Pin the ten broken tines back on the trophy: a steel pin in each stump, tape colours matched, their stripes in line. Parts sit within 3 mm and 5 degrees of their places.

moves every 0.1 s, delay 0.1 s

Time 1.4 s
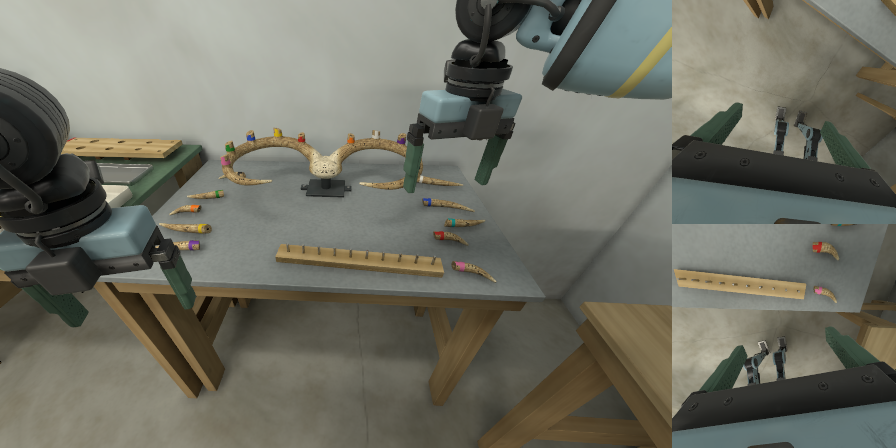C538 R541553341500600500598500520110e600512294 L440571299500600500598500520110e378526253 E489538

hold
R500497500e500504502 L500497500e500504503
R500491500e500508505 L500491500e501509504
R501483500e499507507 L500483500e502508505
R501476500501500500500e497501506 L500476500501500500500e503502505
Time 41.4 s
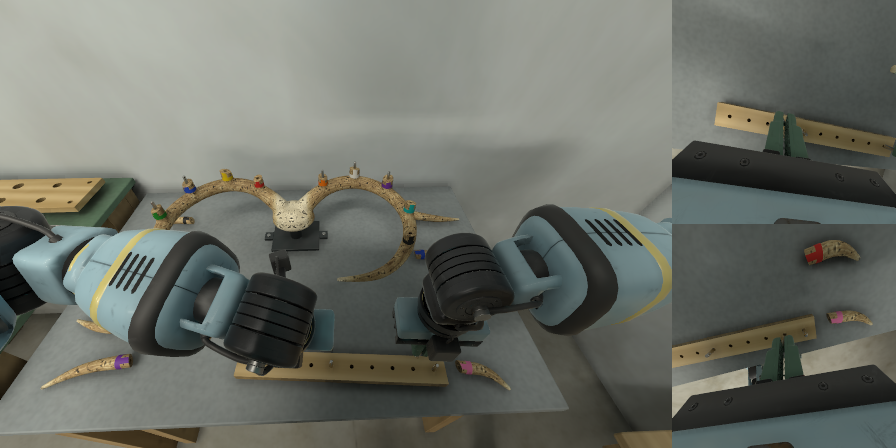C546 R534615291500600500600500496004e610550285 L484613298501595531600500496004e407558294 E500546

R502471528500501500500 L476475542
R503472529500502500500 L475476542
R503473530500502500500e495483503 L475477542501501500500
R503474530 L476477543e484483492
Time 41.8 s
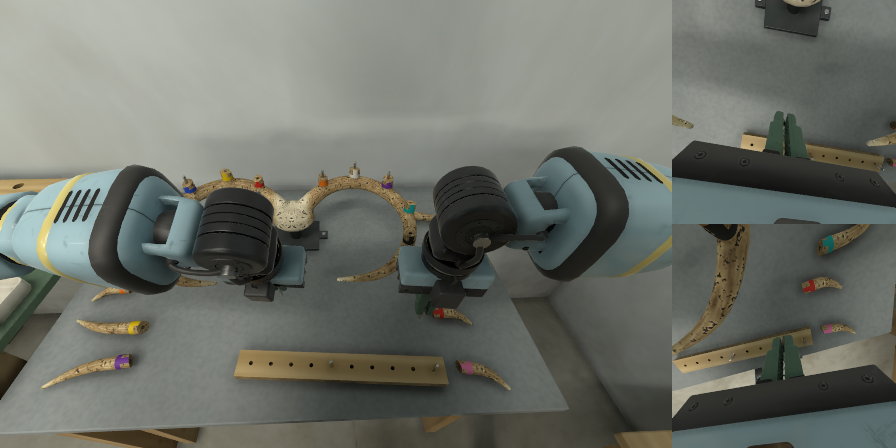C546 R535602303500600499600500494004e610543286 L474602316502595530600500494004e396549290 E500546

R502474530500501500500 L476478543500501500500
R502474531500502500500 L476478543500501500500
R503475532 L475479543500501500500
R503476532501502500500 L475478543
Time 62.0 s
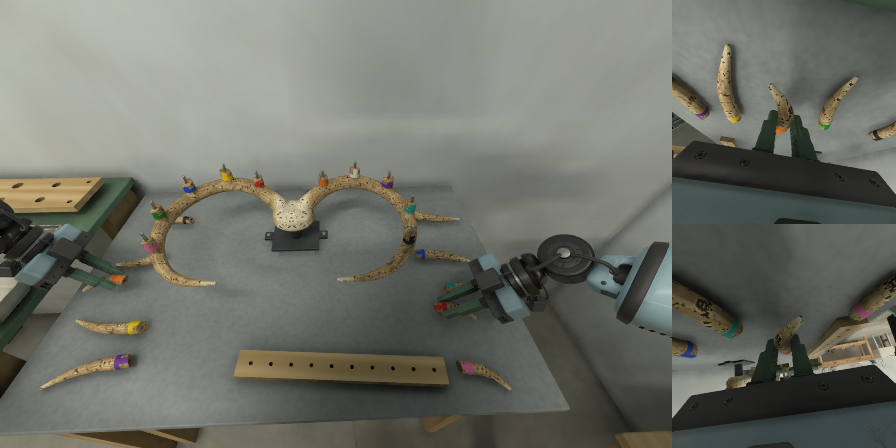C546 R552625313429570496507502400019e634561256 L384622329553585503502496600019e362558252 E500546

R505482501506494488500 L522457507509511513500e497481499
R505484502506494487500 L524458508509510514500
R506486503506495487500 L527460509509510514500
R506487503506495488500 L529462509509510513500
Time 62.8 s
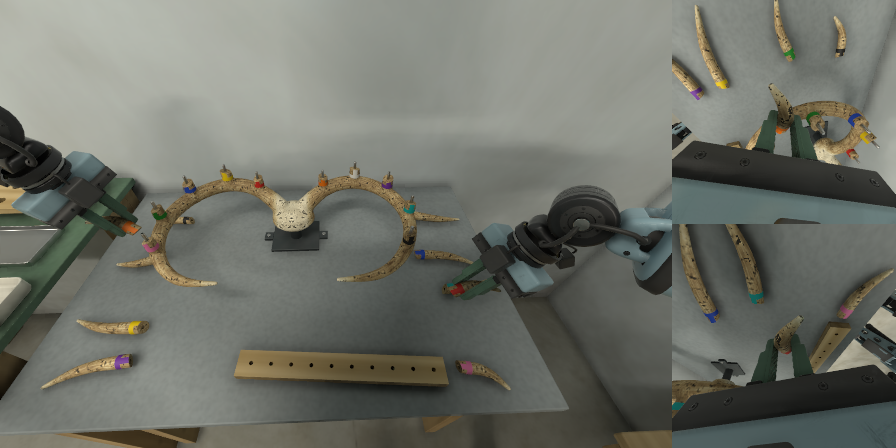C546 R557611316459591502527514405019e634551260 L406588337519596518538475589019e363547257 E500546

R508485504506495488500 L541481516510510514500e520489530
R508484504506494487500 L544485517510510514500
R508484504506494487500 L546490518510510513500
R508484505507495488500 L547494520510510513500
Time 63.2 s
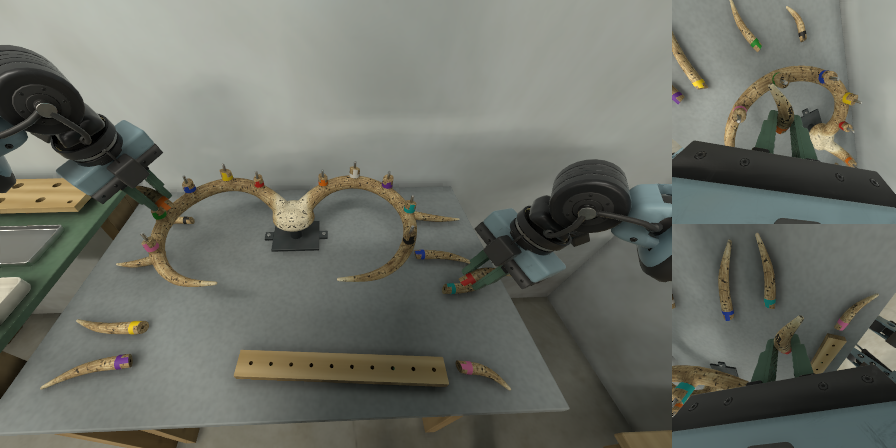C546 R561605317476597508537517409019e632547262 L423579343503595530556473578019e372543270 E500546

R508485505507495488500 L548499520510510513500
R508484505506494487500e494487508 L549502520510510513500
R508484505506494487500 L547503521510510513500
R508485505506494487500 L546504521511510513500
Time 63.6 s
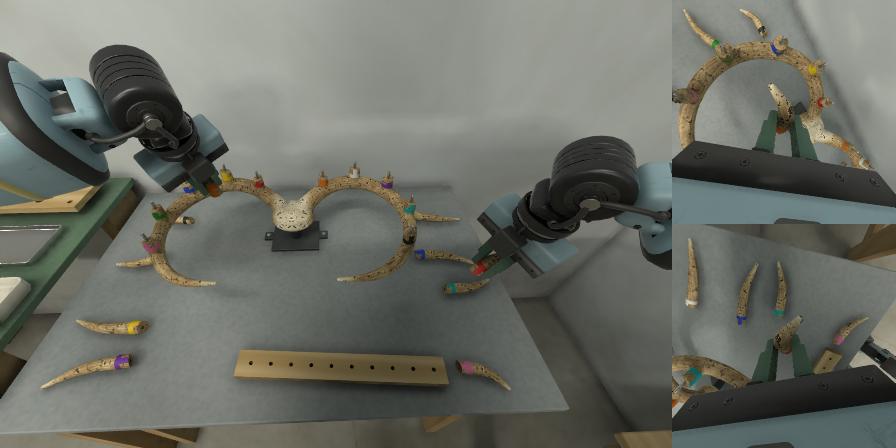C546 R564598320493598516548518414019e630543265 L444578352491589544572476565019e386541284 E500546

R508486504506495487500 L545505519511510513500
R508485505506495488500 L543504519510510514500
R508485505507494488500 L542503518510511514500
R508485505507494487500 L542503518510511513500
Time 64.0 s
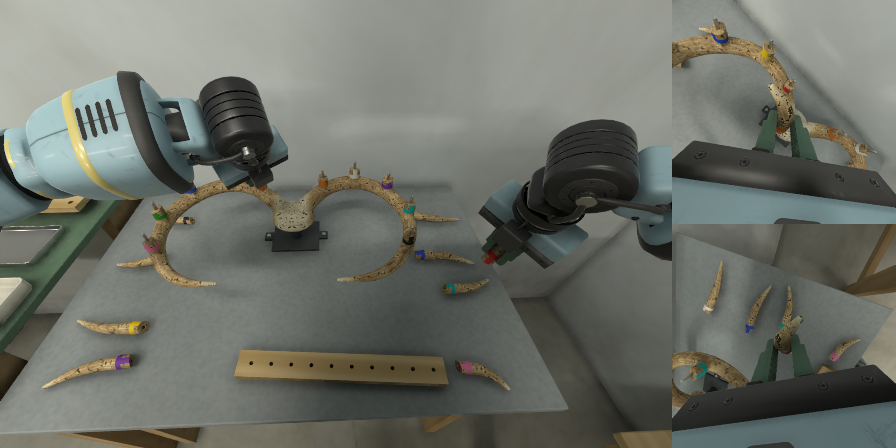C546 R568592322509596526558516420019e629539268 L463580360481579559585483550019e404541294 E500546

R508484505506495488500 L543503519510510513500
R508483506505495489500 L545503520510510513500
R508484505505496490500 L542502517508508511500
R507486504504497492500 L534501513506506508500
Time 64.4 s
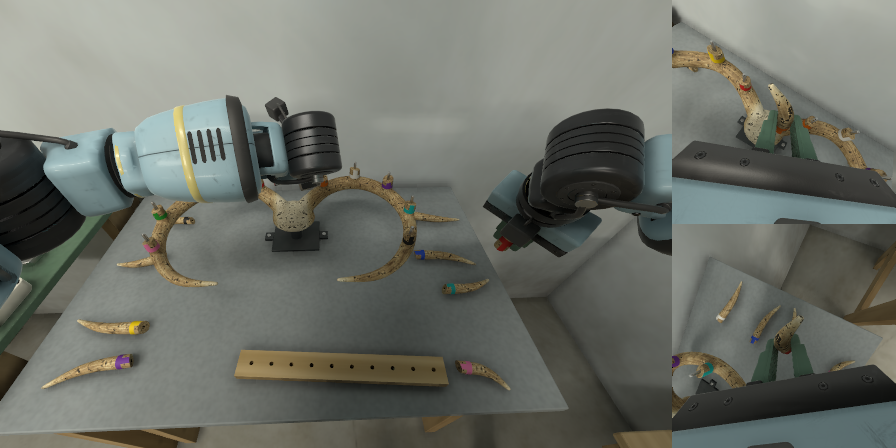C546 R571585324523591536567512427019e627536269 L482582369477565573594494534019e423540299 E500546

R504490503502498495500 L521500509504504504500
L509500504
hold
hold
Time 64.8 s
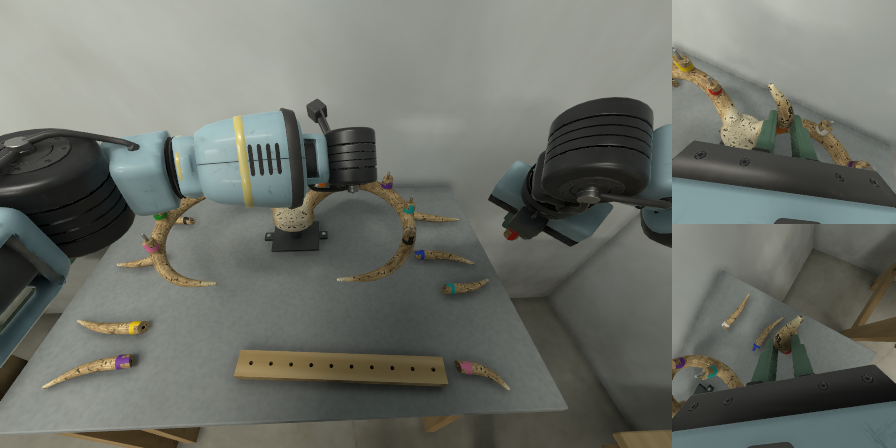C546 R573581326529587540570509429019e626534270 L492582373477558578596500528019e434541300 E500546

hold
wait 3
L500500501
L500500503
L500501505499499500500
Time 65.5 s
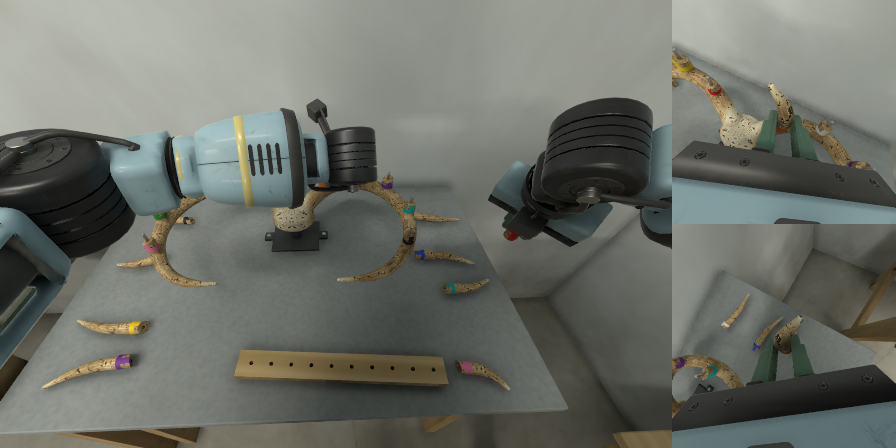C546 R573581326529587540570509429019e626534270 L492582373477559578596500528019e434541300 E500546

L499501506
L499500506
L500500505
L500500505500499500500
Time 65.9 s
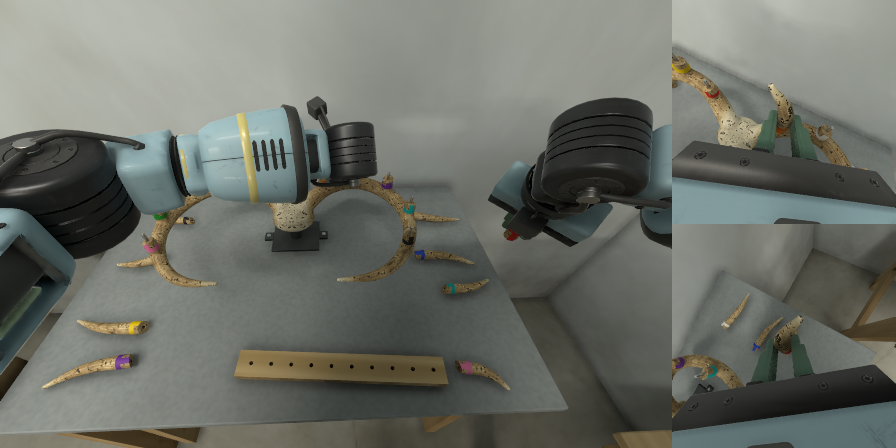C546 R573581326529587540570509429019e626534270 L492582375477559577596500529019e435541300 E500546

L500500506
L500500506
L500500506
L500500505500499500500
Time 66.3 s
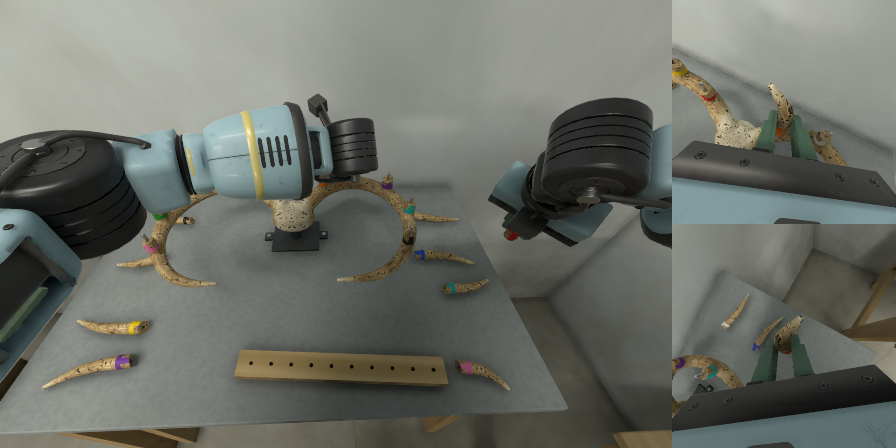C546 R573581326529587540570509429019e626534270 L492582378476559577595500530019e436541300 E500546

L499500505
L500501505
L500503503
L500505501
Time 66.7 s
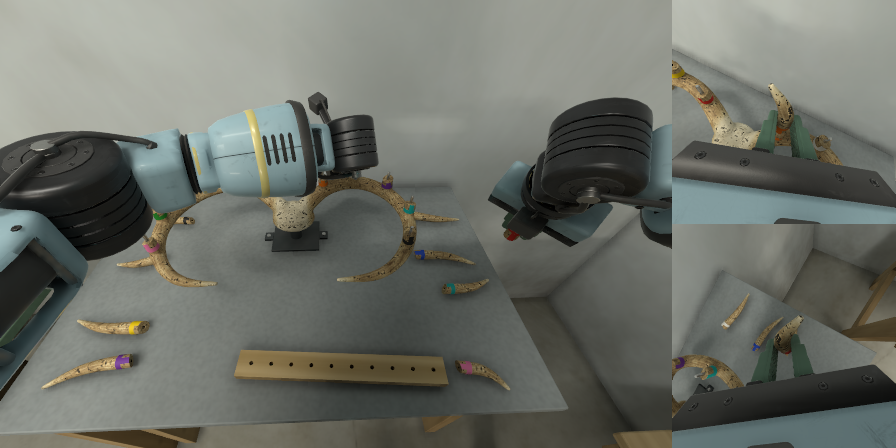C546 R573581326529587540570509429019e626534270 L492583380475559577595500531019e438541300 E500546

L500506500
L500506500
L500505500
L500505500
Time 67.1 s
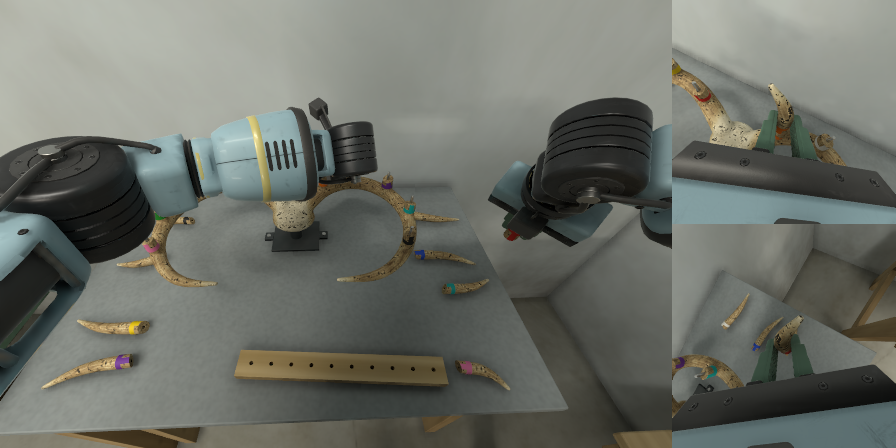C546 R573581326529587540570509429019e626534270 L492585380475559577595500531019e438543300 E500546

L500505500
L500505500
L500504500
L500505500
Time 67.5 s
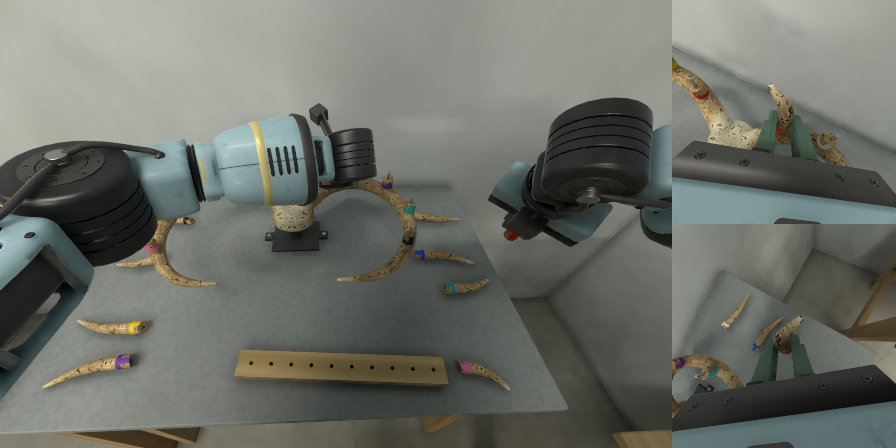C546 R573581326529587540570509429019e626534270 L492587380475559577595500531019e439544300 E500546

L500505500
L500505500
hold
hold
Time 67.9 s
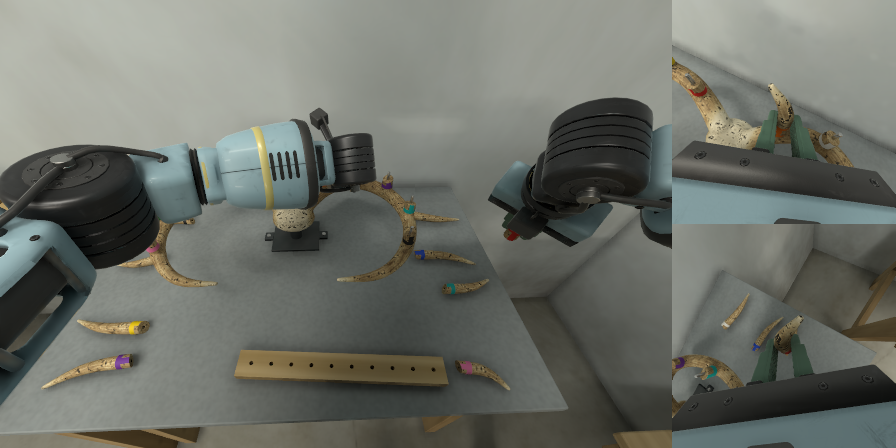C546 R573581326529587540570509429019e626534270 L492589380475559577595500531019e439545300 E500546

L500501500499500500500
hold
hold
L499501500500500500522
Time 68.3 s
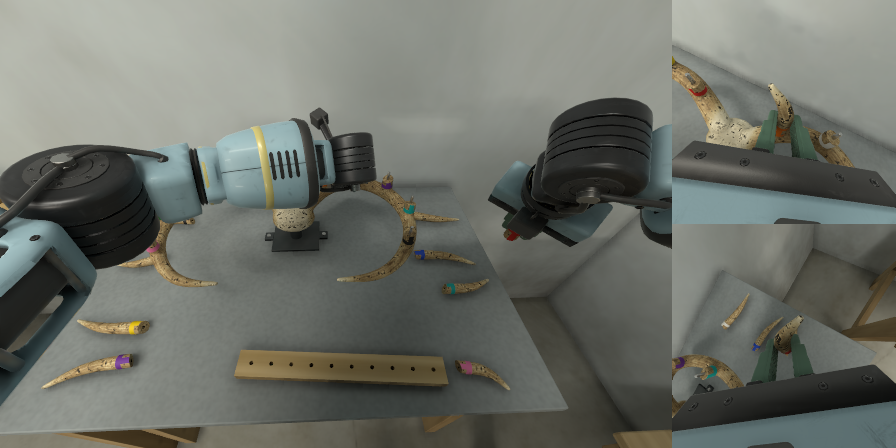C546 R573581326529587540570509429019e626534270 L492589380475560576595500531019e439545300 E500546

hold
hold
hold
L502497497
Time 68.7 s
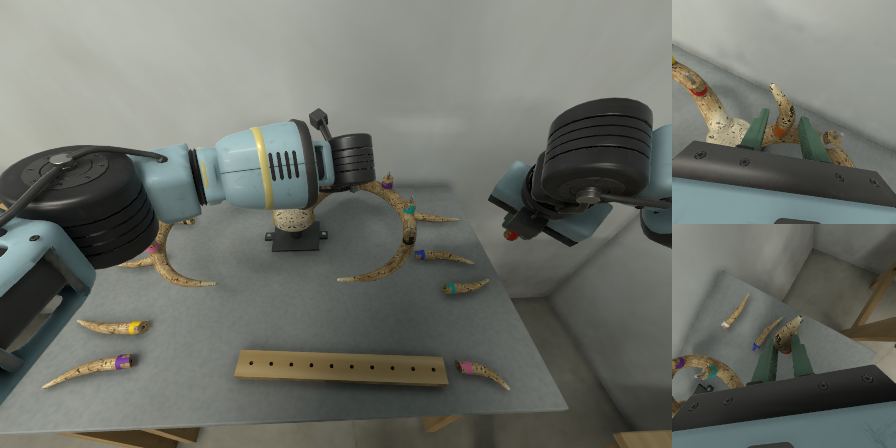C546 R573581325529587540570509429019e626534270 L491589380475560576595500531041e439545300 E500546

L504491488
L506484480
L506480475
L500480474
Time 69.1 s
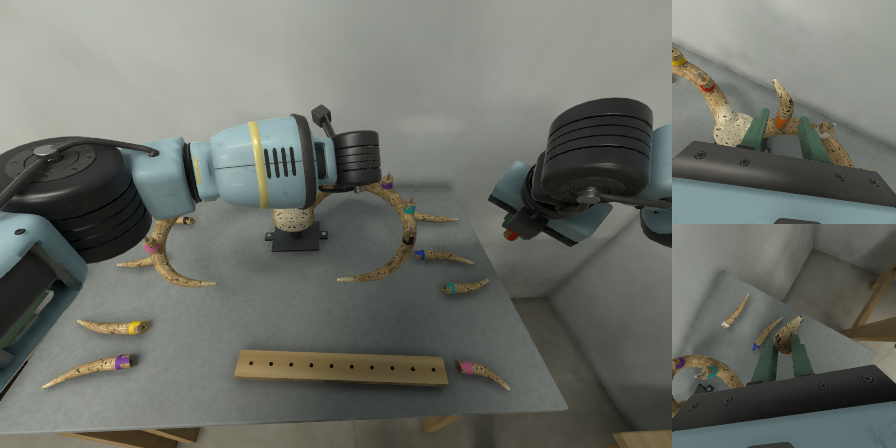C546 R573581326529587540570509429019e626534270 L493585374475560576595500531041e437543300 E500546

L486484477
L470489482
L457495489
L455500495
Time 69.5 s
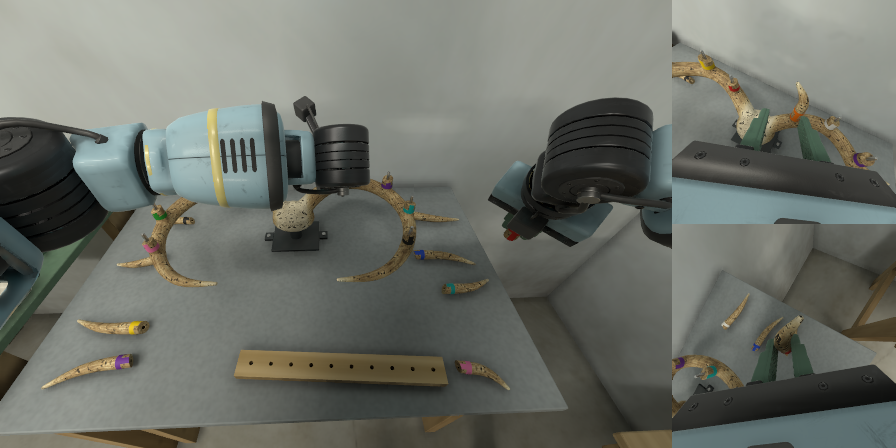C546 R573581326529587540570509429019e626534270 L485578365475560576595500531041e428538300 E500546

L463502499
L477503500
L489502500
L497501500
